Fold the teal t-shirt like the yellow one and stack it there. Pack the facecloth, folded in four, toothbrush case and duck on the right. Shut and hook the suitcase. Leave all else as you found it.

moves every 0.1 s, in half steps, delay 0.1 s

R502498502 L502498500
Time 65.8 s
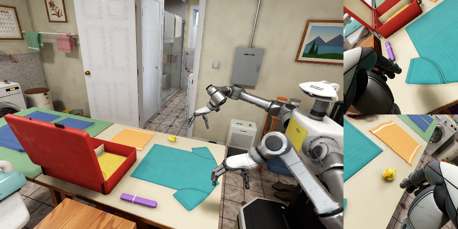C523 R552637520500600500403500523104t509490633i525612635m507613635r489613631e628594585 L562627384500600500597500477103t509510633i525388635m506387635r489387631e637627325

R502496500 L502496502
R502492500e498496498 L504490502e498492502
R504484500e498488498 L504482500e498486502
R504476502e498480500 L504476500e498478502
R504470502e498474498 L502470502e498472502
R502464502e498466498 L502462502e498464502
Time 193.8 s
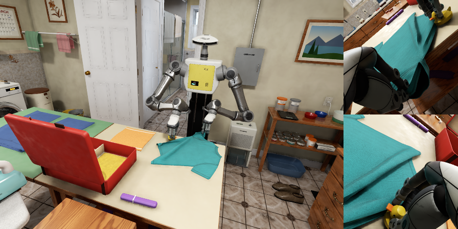C523 R511660523500600500459500409018t515532634i525566636m507566635r489545561e466632612 L570662545490598482544521587000t519446632i529439638m505458630r489449631e666648599

Rt500509498m500495498r500502499 Lt503475486
Rt500510498 Lt503475486
Rt500510497 Lt503475486
Rt500511497 Lt503475486
Rt500511497 Lt503475486
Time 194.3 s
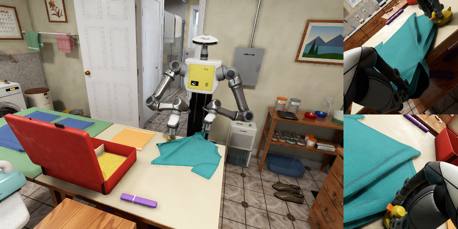C523 R511660523500600500459500409018t515531634i525566635m507566635r489547560e466632612 L570662545490598482544521587000t519446632i529439638m505458630r489449631e666648599

Rt500511497 Lt503475486
R499492504t500511497 Lt503475486
R499486504t500511497 Lt503475486
R498480507t500511497 Lt503475486
R498478507t500511497 Lt503475486
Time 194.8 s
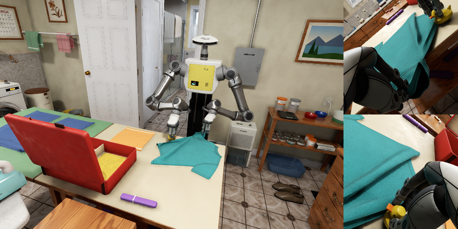C523 R510658524500600500459500409018t515532634i525566635m507566635r489547560e465632612 L570662545490598482544521587000t519446632i529439638m505458630r489449631e666648599

R498476507t500511497 Lt503475486
R498474507t500511497 Lt503475486
R499474509t500511497 Lt503475486
R499476509t500511497 Lt503475486
R498478507t500511497 Lt503475486
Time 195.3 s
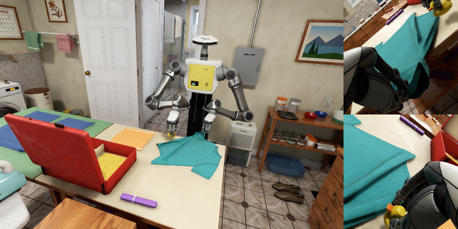C523 R510652525500600500459500409018t515532634i525566635m507566635r489547560e464631612 L570662545490598482544521587000t519446632i529439638m505458630r489449631e666648599

R498482505t500511497 Lt503475486
R499488504t500511497e496490493 Lt503475486
Rt499511497 Lt502475486
Rt499511497 Lt502475486
Rt499511497 Lt503475486
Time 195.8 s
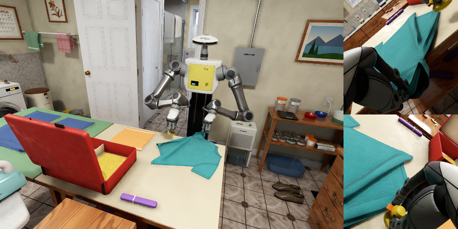C523 R509650526500600500459500409018t515532634i525566635m507566635r489547560e463629611 L569662545490598482544521587000t519446632i529439638m505458630r489449631e666648599

R499498503t499511497 Lt503475486
R485496501t499511497 Lt503475486
R469492502t499511497 Lt502475486
R456490502t499511497 Lt502475486
R452490502t499511497 Lt502475486
R448490501t499511497 Lt503475486
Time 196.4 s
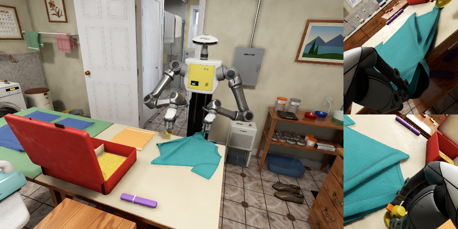C523 R502649525500600500459500409018t515532634i525566635m507566635r489547560e459628614 L569662545490598482544521587000t519446632i529439638m505458630r489449631e666648599

R443490500t499511497 Lt502475486
R439490502t499511497 Lt502475486
R435490501t499511497e463478521 Lt502475486
R430490501t499511497e461476522 Lt502475486
R428490499t499511497m499495498e462476524 Lt502475486
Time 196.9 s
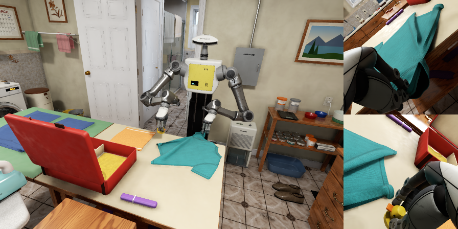C523 R485647525500600500459500409018t515532634i525566635m507566635r489547560e450623620 L569662545490598482544521587000t519446632i529439638m505458630r489449631e666648599

R424492501t499511497 Lt502475486
R420492502t499511497 Lt502475486
R418492501t499511497i500494498 Lt502475486
R417492499t499511497 Lt502475486
R415494498t499511497 Lt502475486
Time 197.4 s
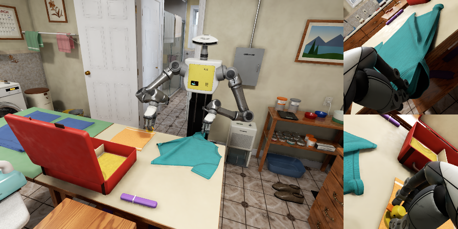C523 R464645524501600500460500409018t515532634i526565635m506566635r489547560e441618627 L569662545490598482544521587000t519446632i529439638m505458630r489449631e666648599

R413496498t498511497 Lt502475486
R413496498t498511497 Lt502475486
R411496499t498511497 Lt502475486
R404496497t498511497e475470515 Lt502475486
R402500498t498510497e479470512 Lt502475486
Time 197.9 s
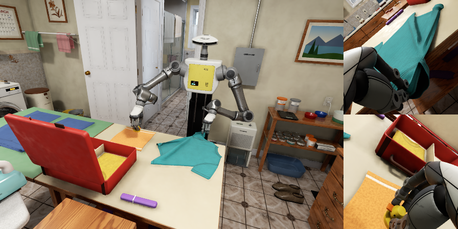C523 R441645523501600500460501409018t515532634i526565635m506566635r489547560e434612632 L569662545490598482544521587000t519446632i529439638m505458630r489449631e666648599

R398498497499502503500t498510497e481472506 Lt502475486
R398500497t498510497e485476501 Lt502475486
R399502496t498511497e490478495 Lt502475486
R401506496t498511497e492478490 Lt502475486
R410506495t498511497 Lt502475486
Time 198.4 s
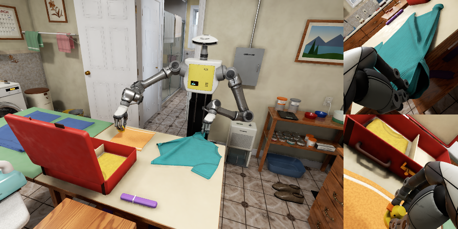C523 R417646522500600500459501409018t515532634i526565635m506566635r489547560e430605633 L569662545490598481544521587000t519446632i529439638m505458630r489449631e666648599

R416506495t498511497 Lt502475486
R422508495t498511497 Lt502475486
R431508496t498510497 Lt502475486
R442510497t498510497 Lt502475486
R450510496t498510497 Lt502475486
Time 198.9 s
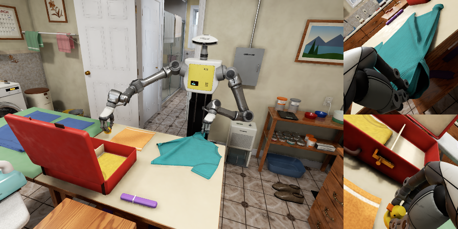C523 R394649520501600500459500409018t515531634i526565635m506566635r489547560e430601628 L569662545490598481544521587000t519446632i529439638m505458630r489449631e666648599

R461512497t498511497 Lt502475486
R469512496t498511498 Lt502475486
R476516498t498510498 Lt502475486
R482522498t498510497 Lt502475486
R489532498t498511497 Lt502475486
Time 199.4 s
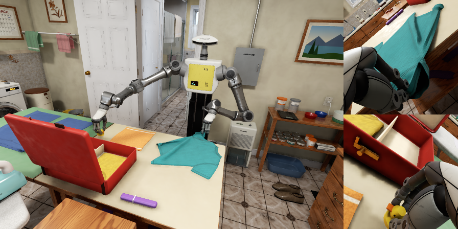C523 R385654519500600500459500409018t515531634i526565635m506566635r489547560e432600622 L569662545490598481544521587000t519446632i529439638m505458630r489449631e666648599

R494536500t498511497 Lt502475486
R496524501t498510497 Lt502475486
Rt498510497 Lt502475486
Rt498510497 Lt502475486
Rt498511498 Lt502475486
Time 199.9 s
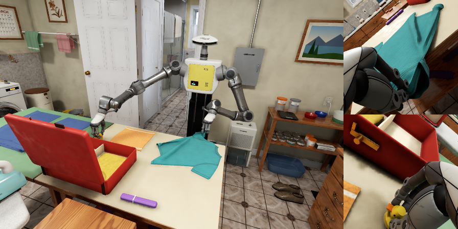C523 R384660518500600500459500409018t515531634i526565635m506566635r489547560e434601620 L569662545490598481544521587000t519446632i529439638m505458630r489449631e666648599

Rt498511498 Lt502475486
Rt498511497 Lt502475486
R505496502t498511497i498494498 Lt502475486
R507494502t498511497 Lt502475486
Rt498511497 Lt502475486
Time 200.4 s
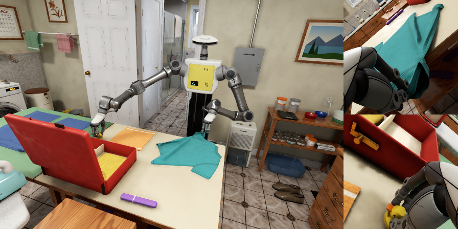C523 R384660518500600500459500409018t515531634i526565635m506566635r489547560e434602620 L569662545490598482544521587000t519446632i529439638m505458630r489449631e666648599

Rt497511497 Lt502475486
Rt497511497 Lt502475486
Rt497511497 Lt502475486
R503496501t499505499i500497499m500498499 Lt502475486
Rt500501500i500499500m500499500 Lt502475486
Rt500499500i500501500m500501500 Lt502475486
Lt502475486
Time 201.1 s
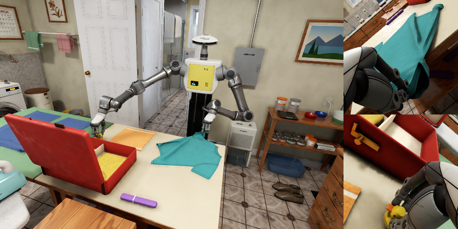C523 R384660518500600500459500409020t515530634i526566635m506567635r489547560e434602620 L569662545490598482544521587000t519446632i529439638m505458630r489449631e666648599

Rt500499500i500501500m500501500 Lt502475486
Ri500502500m500502500 Lt502475486
Rt499495500i500506500m500506500 Lt502475486
Rt499493500i500510500m500510500r500498505 Lt502475486
Rt498490499i500512500m500512500 Lt502475486
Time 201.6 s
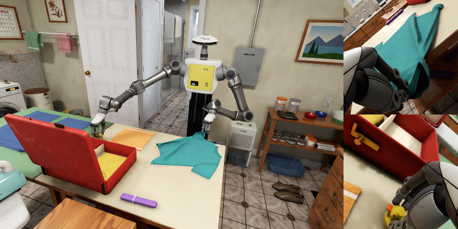C523 R384660518500600500459500409031t514526634i526572635m506573635r489546561e434602620 L569662545490598482544521587000t519446632i529439638m505458630r489449631e666648599

Rt499494499i500509500r500499506 Lt502475486
Rt500497500r500499506 Lt502475486
Rr500499505 Lt502475486
Rr500499504 Lt502475486
Lt502475486
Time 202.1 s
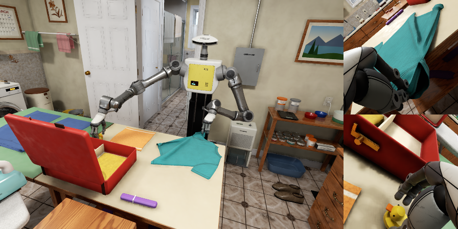C523 R384660518500600500459500409045t513520634i526581635m506581635r489544571e434602620 L569662545490598482544521587000t519446632i529439638m505458630r489449631e666648599

Lt502475486
Lt502475486
Lt502475486
Lt502475486
Lt502475486
Lt502475486
Lt502475486
Lt502475486
Lt502475486
R503486503t500497500i500504500m501504500 Lt502475486
R505468502t499496500 Lt502475486
R508450504i500504500m500504500 Lt502475486
R512440504 Lt502475486
R512444504500498500500 Lt502475486
